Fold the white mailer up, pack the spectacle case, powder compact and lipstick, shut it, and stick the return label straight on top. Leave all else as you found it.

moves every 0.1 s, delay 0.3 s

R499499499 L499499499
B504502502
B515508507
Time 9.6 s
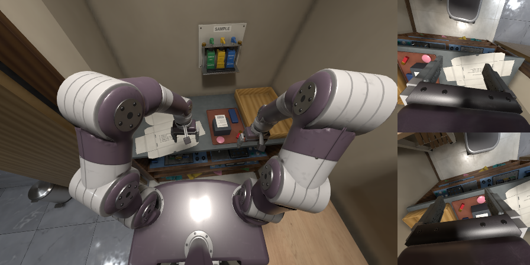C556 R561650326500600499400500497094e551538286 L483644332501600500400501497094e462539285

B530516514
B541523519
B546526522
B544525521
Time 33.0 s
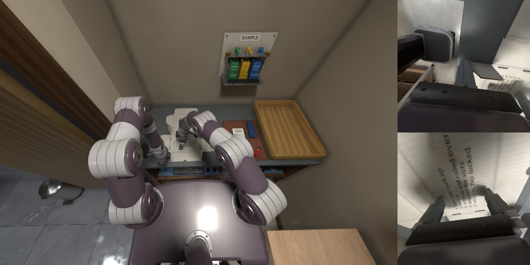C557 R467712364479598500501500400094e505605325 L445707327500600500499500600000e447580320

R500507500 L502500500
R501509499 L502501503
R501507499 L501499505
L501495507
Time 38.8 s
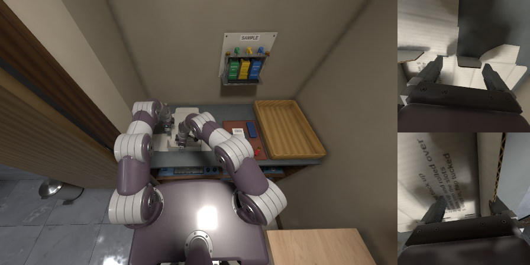C556 R466714359480598499500499400088e503604324 L444704392500599512501488599093e448599335

hold
L501481500
L500467501
L499482504
L497508505499499500500
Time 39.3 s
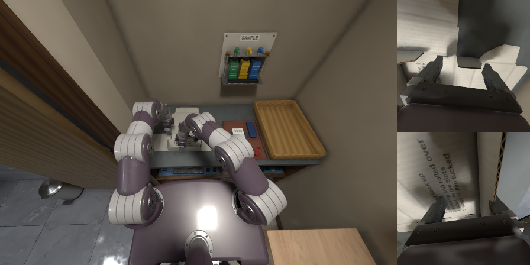C556 R466714359480598499500499400088e503604324 L444704392500599512501488599093e448597334

L498521504499498500500
L499521502
L500513500
hold
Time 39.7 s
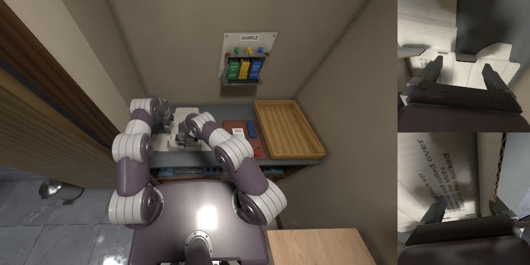C556 R466714359480598499500499400088e503604324 L444700394500599512500488599093e447598335

hold
L501499500
L501502500
L501512499
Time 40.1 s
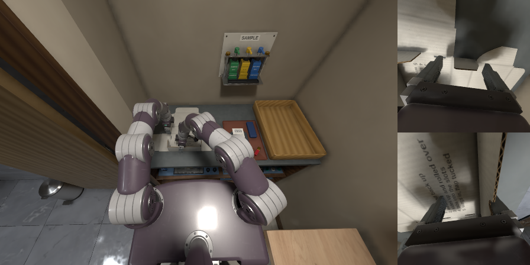C556 R466714359480598499500499400088e503604324 L443704394500599512499488599093e447601335

L500521497
L500517494
L501508492
L501502494
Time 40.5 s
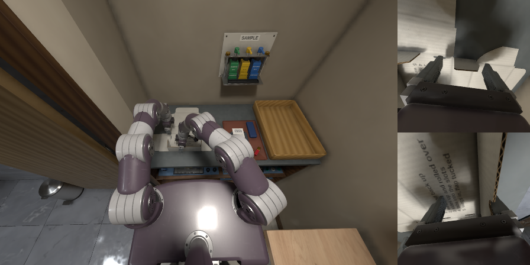C556 R466714359480598499500499400088e503604324 L444708394500599512499488599093e447605336

hold
R501505498 L500498493
L500494490
L500491487497500500500
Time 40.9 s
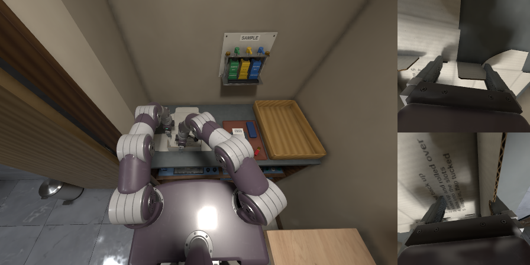C556 R466714359480598499500499400088e503604324 L444711392500599513499487599094e447605335

L500489484494500500500
L500486482492500500500
L500486481491500500500
L500487479491500500500
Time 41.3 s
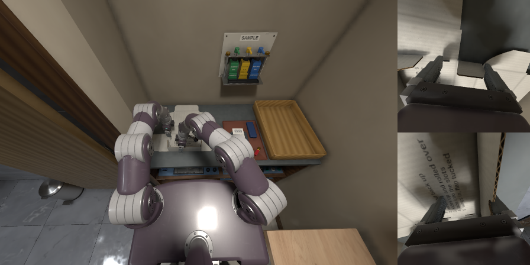C556 R466714359480598499500499400088e503604323 L443708389500599512499488599094e447599334

L500489477492500500496
L500492475
L500495474496500500488
L500499476
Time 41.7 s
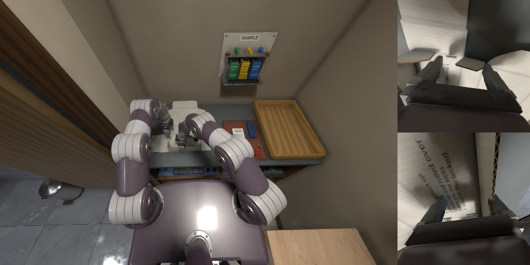C556 R466714359480598499500499400088e503604324 L443701384500600504499496600094e447592333

L500503478497500500489
L499506482
L499507485497500499497
L500508489
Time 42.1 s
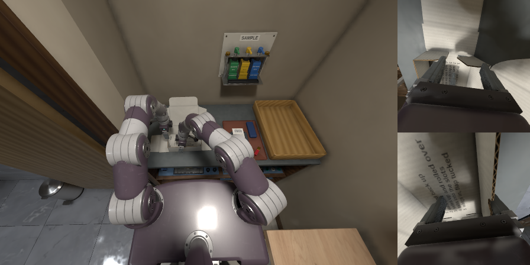C556 R466714359480598499500499400088e503605324 L443698376499600503499497600071e447586330

L500508493497500500497
L500509493
L500509493498500500500
hold
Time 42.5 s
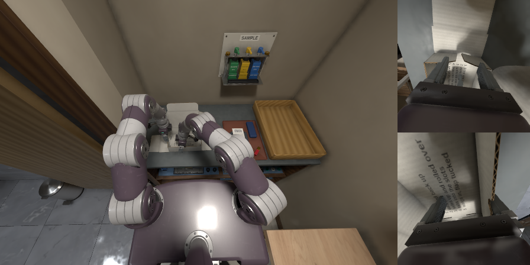C556 R466714359480598499500499400088e503605325 L443699372500600502499498600065e447586330

L500507498
hold
hold
L501507499497497500500
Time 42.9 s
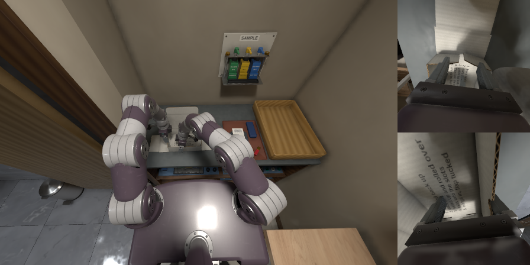C556 R466714360480598499500499400088e503605325 L443700370500600502499498600064e447585330

R500504499 L501507500497495500500
R500499499
R501489498 L500507500
R504471498
R510455498
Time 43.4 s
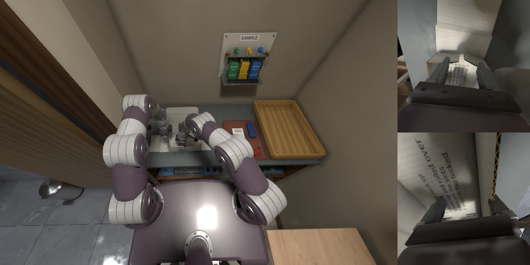C556 R466714359480598498500498400088e503605325 L443700371500600501495499600064e447586330

R523450500499501500500
R537454503499505499500
R548469506498517498500
R553485508496530496460
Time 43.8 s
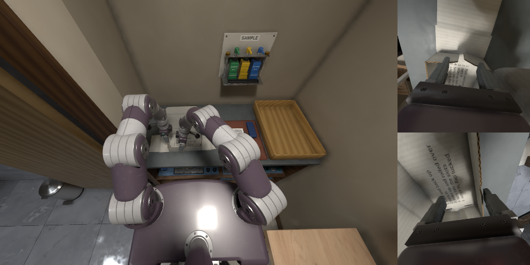C556 R471698358479598498499497400088e508589323 L444700370500600501495499600064e447586330

R555493509495536495460
R555495510496538495460
R555497511497538494460
R555499511496538494460
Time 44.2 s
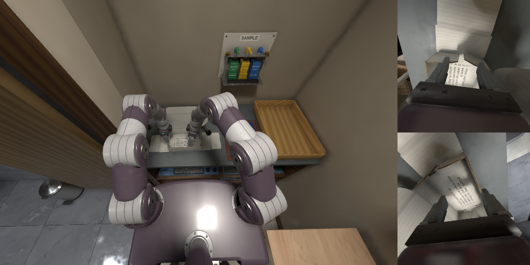C556 R492689361483599501463494407050e519578323 L443700370500600501495499600064e447586330

R555503512496538495460
R556506514496538495460
R555508515497537494472
R553511514497536494500
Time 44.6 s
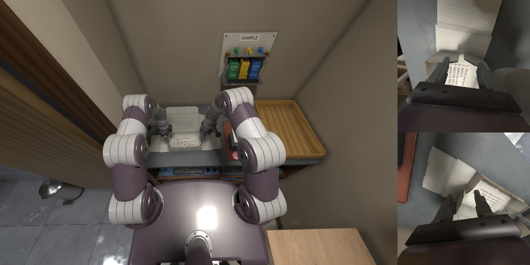C556 R515689366491600503419494442028e530575326 L443700370500600501495499600064e447586330

R549519513498528496500
R542527511499518497500
R527535508499509498500
R512538504
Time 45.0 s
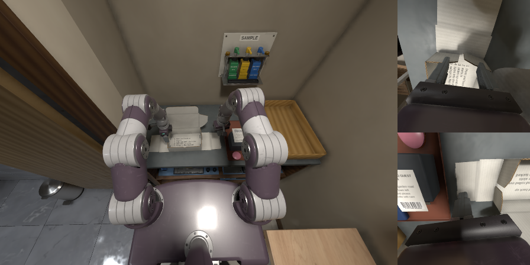C556 R537694372498600501401498487000e541581331 L443700370500600501495499600064e447585329

R503535501
R501528500
R500517500
R500509501
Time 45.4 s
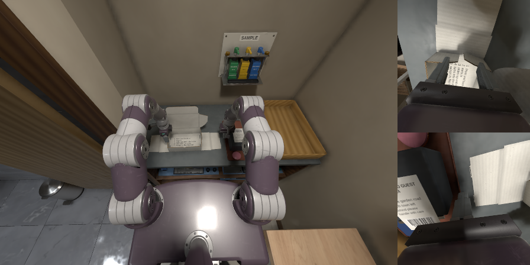C556 R544709374500600499400500495000e545594335 L443700370500600501495499600064e447585329

R500509500
R500511500
R500512500
hold
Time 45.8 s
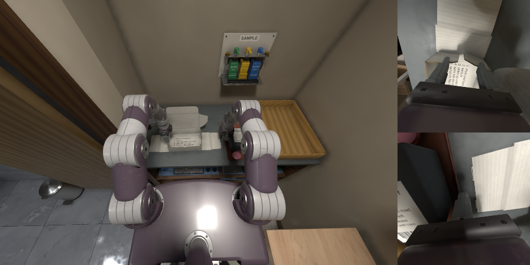C556 R545713375500600500400500495000e545598337 L444700371500600501495499600064e447586330

hold
R489505500
R480500500
R480501500
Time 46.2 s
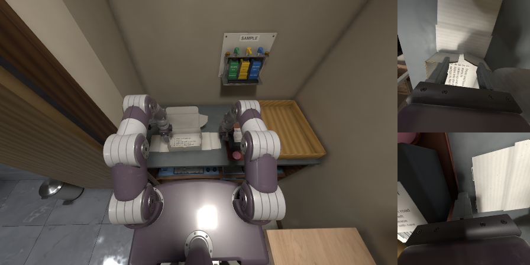C556 R545713375501600500400501495000e545598337 L444700371500600501495499600064e447586331

R491496501
R497492500
R498487500
R498486500500500502500
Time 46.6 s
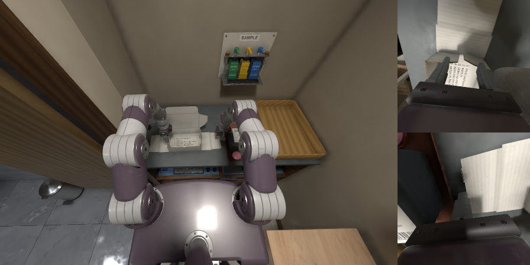C556 R539712374501600500400501495000e541597336 L443699370500600501495499600064e447585329

R496487500500500504500
R493485500500500508500
R489482500499500510500
R485480499499500512500
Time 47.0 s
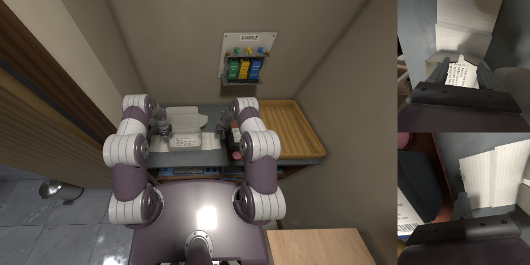C556 R538707373497600500400497495000e541592335 L443700370500600501495499600064e447586329

R484480500499500512500
R500484501500500506500
R519491501500500498500
R527505501500500492500
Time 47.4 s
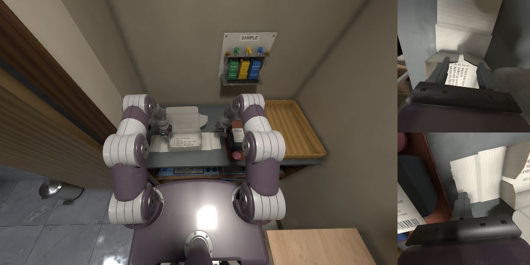C556 R532699373481598499402481495000e544587333 L443700370500600501495499600064e447586329

R525518502500500490500
R515529501500500491500
R505533501500500493500
R500523500
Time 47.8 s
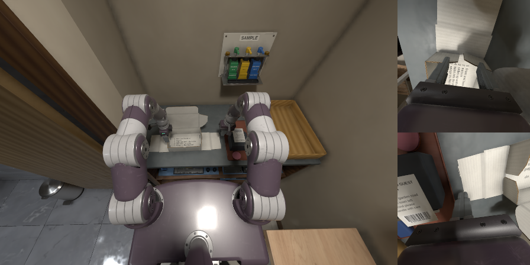C556 R541700374489599500401489495000e547587333 L443700370500600501495499600064e447586329

hold
hold
hold
hold
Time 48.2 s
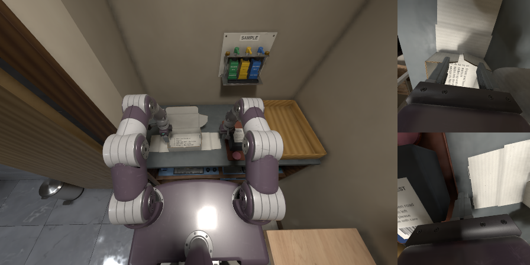C556 R543709374495600499400495495000e546595335 L443700370500600501495499600064e447585329

hold
R499500501
R498501502
hold
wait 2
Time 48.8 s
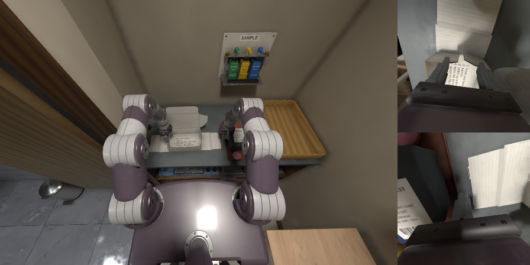C556 R543709374495600500400495495000e546595336 L443700370500600501495499600064e447585329

R498507500501500497500
R496513500501500494500
R489510500
R485503500
R488500499
